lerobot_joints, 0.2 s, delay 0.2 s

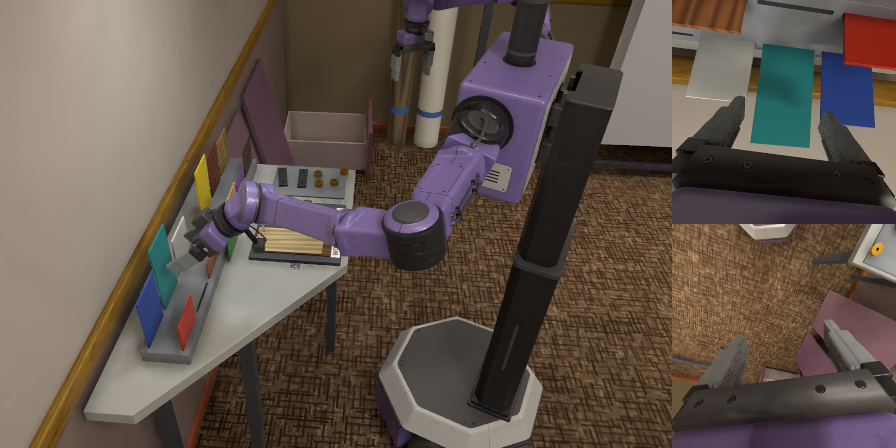R joints 156 73 35 129 75 105 -128, 383 -291 257, 0 0 -100, 62 79 0, 94. L joints 108 96 58 106 -124 -48 65, 541 561 160, 70 29 -66, -34 94 5, 93. Torso joints 775. Base. Camera -114 1199 935, 34 -70 -63, -89 -45 2
{"right_j1.pos": 155.7, "right_j2.pos": 72.9, "right_j3.pos": 34.6, "right_j4.pos": 129.0, "right_j5.pos": 74.7, "right_j6.pos": 105.3, "right_j7.pos": -128.1, "right_grip.pos": 100, "left_j1.pos": 107.9, "left_j2.pos": 95.7, "left_j3.pos": 58.3, "left_j4.pos": 106.3, "left_j5.pos": -123.7, "left_j6.pos": -47.8, "left_j7.pos": 65.3, "left_grip.pos": 99, "t1.pos": 774.8, "forward.pos": 0.0, "left.pos": 0.0, "turn_left.pos": 0.0}

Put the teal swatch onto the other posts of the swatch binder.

{"right_j1.pos": 155.7, "right_j2.pos": 72.9, "right_j3.pos": 34.6, "right_j4.pos": 129.0, "right_j5.pos": 74.7, "right_j6.pos": 105.3, "right_j7.pos": -128.1, "right_grip.pos": 100, "left_j1.pos": 108.2, "left_j2.pos": 95.6, "left_j3.pos": 58.0, "left_j4.pos": 105.4, "left_j5.pos": -123.8, "left_j6.pos": -47.1, "left_j7.pos": 68.7, "left_grip.pos": 99, "t1.pos": 774.8, "forward.pos": 0.2, "left.pos": 0.0, "turn_left.pos": 0.0}
